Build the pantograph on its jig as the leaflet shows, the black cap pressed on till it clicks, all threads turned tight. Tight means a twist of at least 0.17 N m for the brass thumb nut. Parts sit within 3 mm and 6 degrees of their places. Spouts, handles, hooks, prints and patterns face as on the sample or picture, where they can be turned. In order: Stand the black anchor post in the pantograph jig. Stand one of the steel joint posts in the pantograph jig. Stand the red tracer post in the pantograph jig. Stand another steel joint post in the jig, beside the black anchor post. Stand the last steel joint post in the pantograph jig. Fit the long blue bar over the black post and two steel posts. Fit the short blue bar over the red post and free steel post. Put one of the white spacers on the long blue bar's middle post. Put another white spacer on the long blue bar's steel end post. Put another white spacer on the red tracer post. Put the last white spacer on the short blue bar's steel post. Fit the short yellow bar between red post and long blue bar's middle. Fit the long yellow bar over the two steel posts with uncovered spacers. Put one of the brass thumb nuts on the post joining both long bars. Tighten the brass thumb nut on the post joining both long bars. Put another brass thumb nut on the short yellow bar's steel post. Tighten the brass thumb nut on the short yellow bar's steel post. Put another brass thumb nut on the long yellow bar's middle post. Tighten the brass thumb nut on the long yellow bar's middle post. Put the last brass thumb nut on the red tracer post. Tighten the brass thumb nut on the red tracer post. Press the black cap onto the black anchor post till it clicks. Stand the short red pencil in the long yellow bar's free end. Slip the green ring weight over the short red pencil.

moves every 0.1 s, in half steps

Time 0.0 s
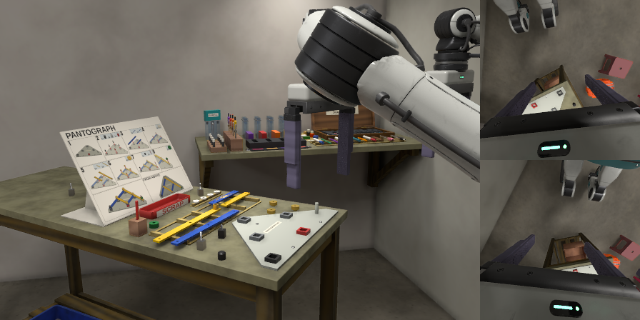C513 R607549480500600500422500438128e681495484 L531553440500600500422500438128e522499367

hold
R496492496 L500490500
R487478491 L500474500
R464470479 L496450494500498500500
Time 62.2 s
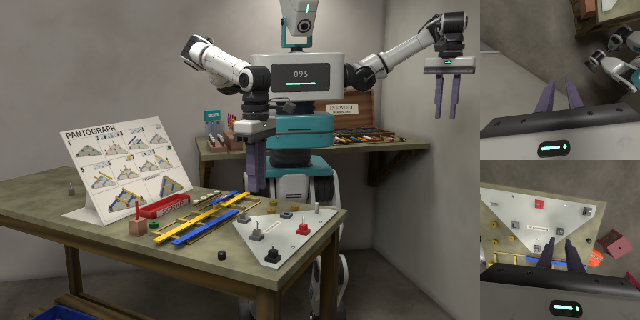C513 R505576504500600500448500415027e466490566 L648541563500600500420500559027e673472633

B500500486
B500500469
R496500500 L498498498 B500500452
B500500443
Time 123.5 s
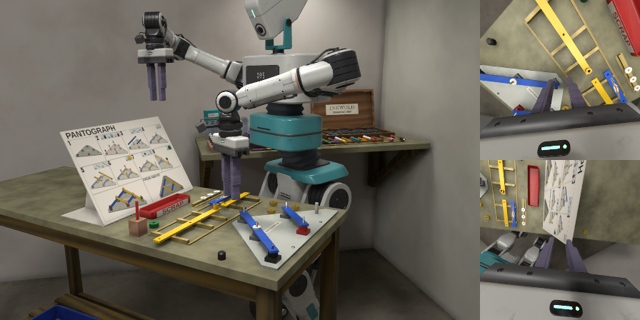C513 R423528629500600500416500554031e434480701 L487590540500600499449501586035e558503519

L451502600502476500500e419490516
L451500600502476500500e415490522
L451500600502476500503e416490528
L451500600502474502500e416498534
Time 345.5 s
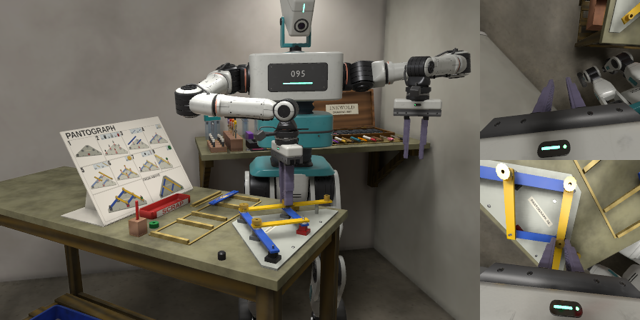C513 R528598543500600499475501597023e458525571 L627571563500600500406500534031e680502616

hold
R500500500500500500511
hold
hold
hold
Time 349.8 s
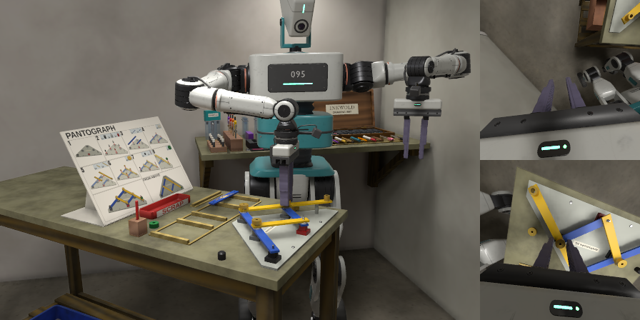C513 R528598543500600499475499403034e458520570 L627571563500600500406500534031e680502616

R500500500500400500500
R500500500500400500500
R500500500498398500500
R500500500498398500500
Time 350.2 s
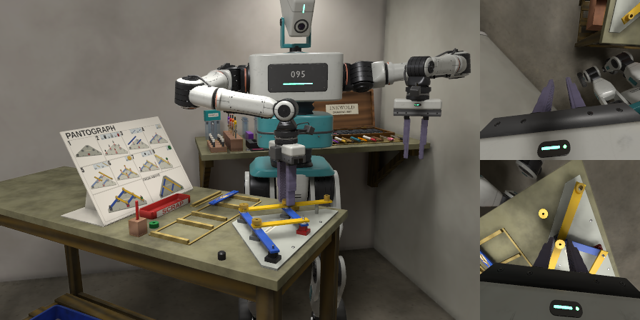C513 R528598543501600499548499412034e458519570 L627571563500600500406500534031e680502616

R500500500500400500500
R500500500500406502500e504488498
R500500500500440502500
hold
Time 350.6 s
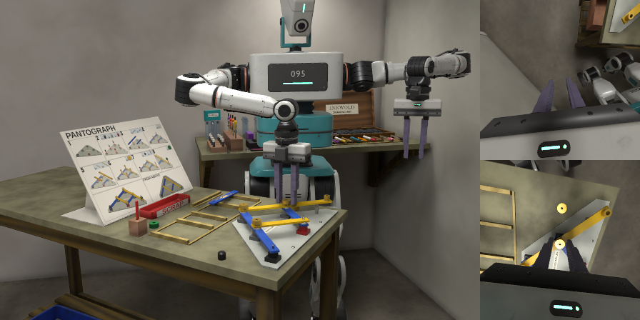C513 R528598543500600499587499450034e458517570 L627571563500600500406500534031e680502616

hold
R500500500500500500466
hold
hold
hold
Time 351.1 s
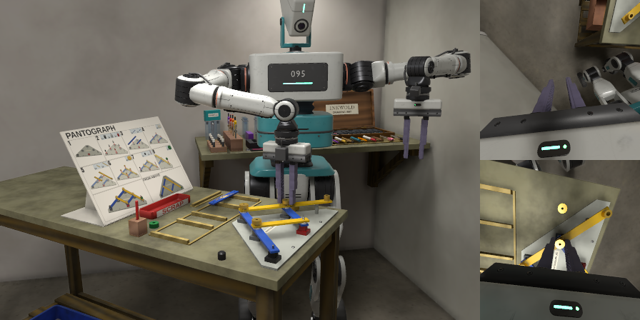C513 R528598543500600499587499451024e458517570 L627571564500600500406500534031e680502616

hold
hold
R500500500500526500500
R500500500500552498500
R500500500500562498500
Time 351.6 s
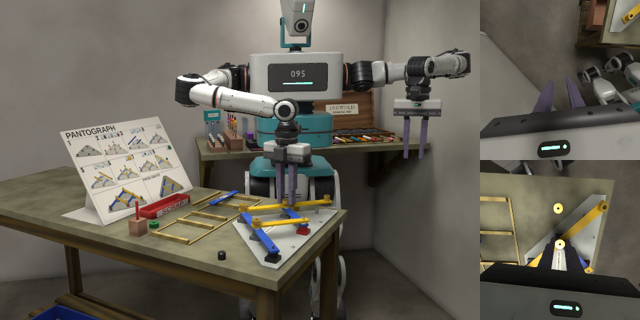C513 R528598543500600499580499440024e458517570 L627571563500600500406500534031e680502616

R500500500500562500500
R500500500500562500500
R500500500500562500500
R500500500500560498500
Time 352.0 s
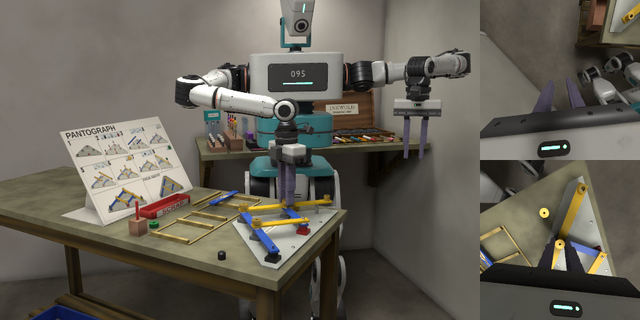C513 R528598543500600499544499410024e458518570 L627571563500600500406500534031e680502616

R500500500500560498500
R500500500500562500500
R500500500500562500500
R500500502500562500500
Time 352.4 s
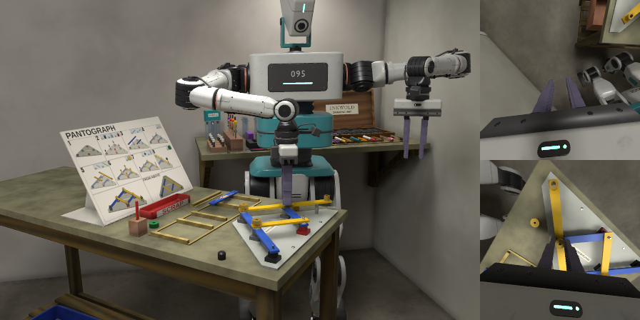C513 R528598543500600499493499400024e458519570 L627571563500600500406500534031e680502616

R498500502500562498500
R500500502500560498500
R500500502502560500500e500500500
R500500502502562500500
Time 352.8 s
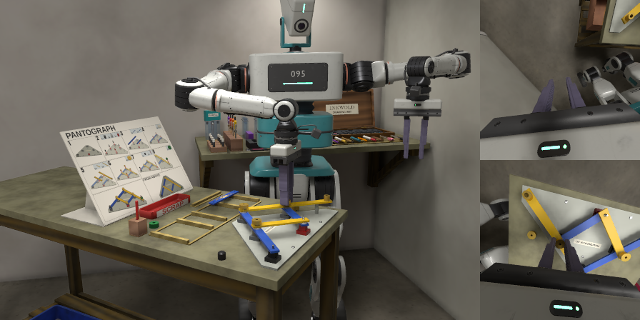C513 R528598543501600499454499411023e458520570 L627571563500600500406500534031e680502616

R500500502502562500500
R500500502500562500500
R500500502500562498500
R500500502502564498500
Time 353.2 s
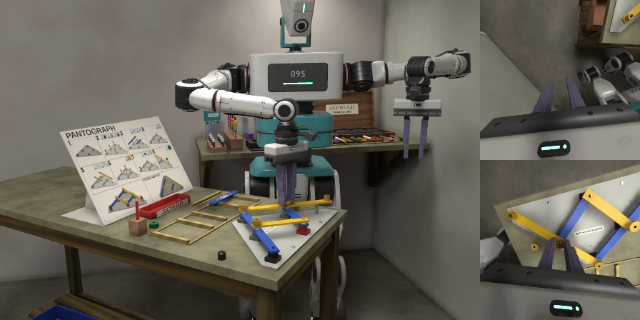C513 R528598543500600499420499440023e458521571 L627571563500600500406500534031e680502616

R500500502502562500500
R500500502502548500500
R500500500500500500500
hold
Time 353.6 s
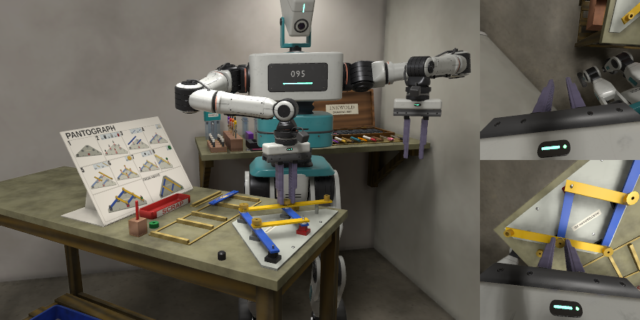C513 R528598543500600500405500468024e458522571 L627571563500600500406500534031e680502616

hold
hold
hold
R500500500500502500500
R500500500500512500500
